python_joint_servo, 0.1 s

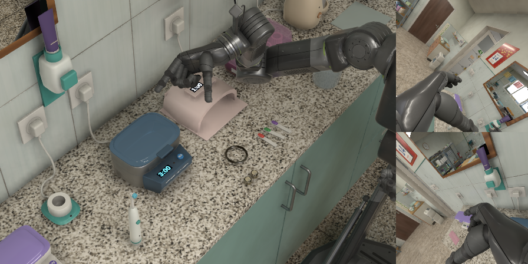R joints 17 54 29 132 40 -90 108, 432 -442 1267, 87 35 -36, 33 -94 -11, 72, tips 15 -12 123, 16 105 124, 6 43 74, -9 40 67, -21 39 59. L joints 67 26 -17 124 60 -76 109, 418 38 1419, 9 -99 -9, -100 -9 1, 96, tips 15 12 123, 21 -106 124, 4 -106 125, -13 -107 122, -28 -104 102. Torso joints 371. Camera 1201 231 2270, -52 -42 -74, -65 76 1
right.servo_j([0.294, 0.942, 0.509, 2.298, 0.696, -1.578, 1.888])
right.gripper.move(0.072)
right.move_thumb(0.015, -0.012, 0.123)
right.move_index(0.016, 0.105, 0.124)
right.move_middle(0.006, 0.043, 0.074)
right.move_ring(-0.009, 0.040, 0.067)
right.move_little(-0.021, 0.039, 0.059)
left.servo_j([1.167, 0.454, -0.304, 2.167, 1.052, -1.324, 1.897])
left.gripper.move(0.096)
left.move_thumb(0.015, 0.012, 0.123)
left.move_index(0.021, -0.106, 0.124)
left.move_middle(0.004, -0.106, 0.125)
left.move_ring(-0.013, -0.107, 0.122)
left.move_little(-0.028, -0.104, 0.102)
torso.move(0.371)

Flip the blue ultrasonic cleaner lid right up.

right.servo_j([0.263, 1.000, 0.298, 2.265, 0.478, -1.593, 1.914])
right.move_index(0.015, 0.106, 0.124)
right.move_middle(0.006, 0.043, 0.075)
left.servo_j([1.166, 0.454, -0.304, 2.168, 1.052, -1.323, 1.897])
